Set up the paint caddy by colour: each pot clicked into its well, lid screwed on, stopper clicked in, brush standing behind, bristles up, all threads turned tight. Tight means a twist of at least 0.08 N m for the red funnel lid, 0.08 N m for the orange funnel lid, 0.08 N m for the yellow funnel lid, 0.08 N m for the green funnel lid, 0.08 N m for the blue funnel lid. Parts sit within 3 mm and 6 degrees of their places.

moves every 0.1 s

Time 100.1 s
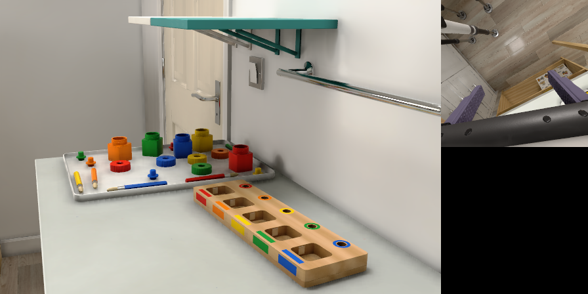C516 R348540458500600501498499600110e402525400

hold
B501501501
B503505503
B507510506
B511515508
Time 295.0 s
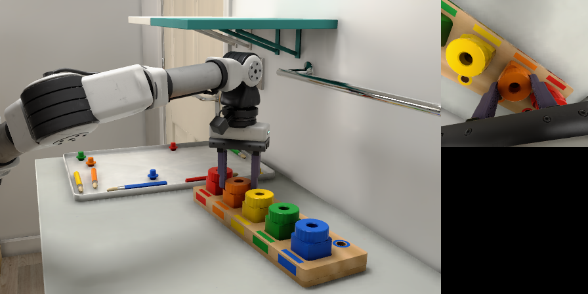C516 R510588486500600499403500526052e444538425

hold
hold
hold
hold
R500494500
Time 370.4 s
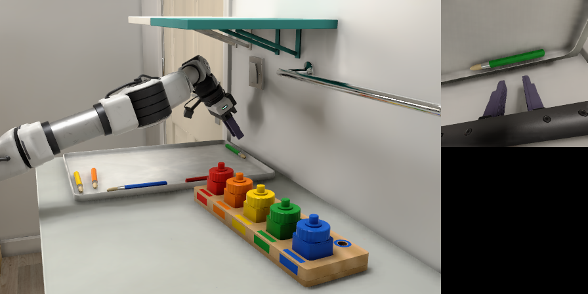C516 R514592605551584519465501594028e462551506

R501500499501500500500
hold
hold
R500502500501500497500
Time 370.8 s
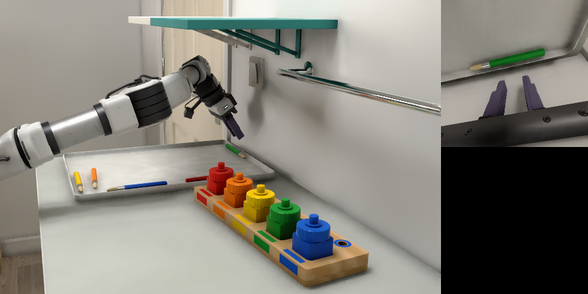C516 R514591605552583520465500594028e462551506

R500505500502500494500
R501509499503500491500
R501512499503501491500
R500515499502501494500
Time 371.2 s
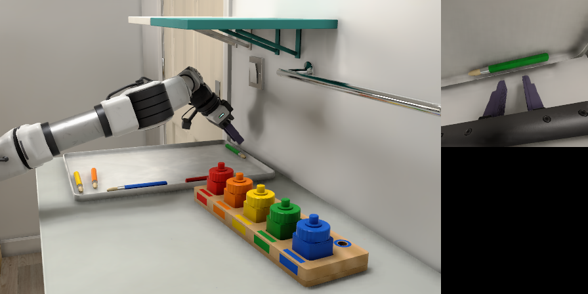C516 R514595605561576523465500594028e463551502

R500515499501500497500
R500511500
R500507500
R498505499
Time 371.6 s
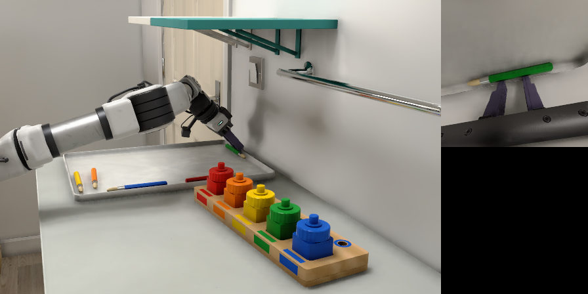C516 R514599605563574523465500594028e464553502

R495504498
R491503496
R487501495
R485500495
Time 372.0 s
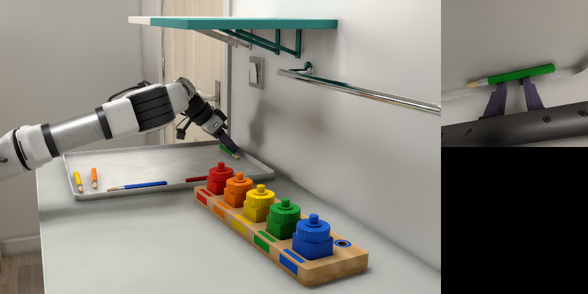C516 R510600603563574523465500594028e465552500

R485500495
R485501494
R485500494
R487500495
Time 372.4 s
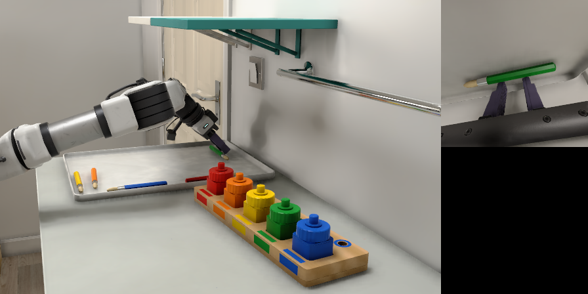C516 R503600601563574523465500594028e465550497

R490500497
R495501498
hold
hold
